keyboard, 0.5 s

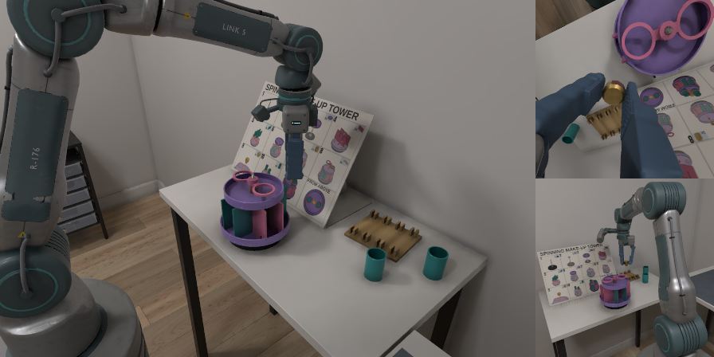R 47 371 705, 0 100 0, 1 0 100, 27. Base. Camera 1370, -1 49 87, 100 2 0

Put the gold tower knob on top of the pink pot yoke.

> a80 r31 w41 q29 x27
